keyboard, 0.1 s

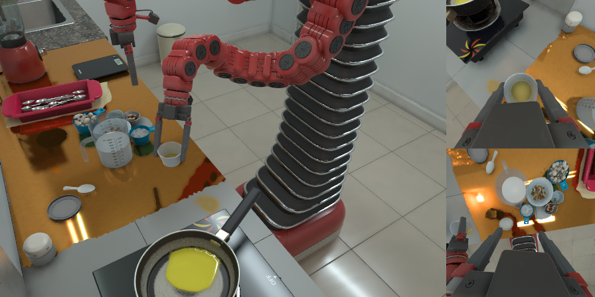R -265 523 936, 0 100 -1, -26 1 96, 80. L -148 652 724, -13 83 -54, -97 0 24, 65. Camera 799, 0 66 75, 100 0 0

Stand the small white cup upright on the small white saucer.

L> a4 f6 w22 x2
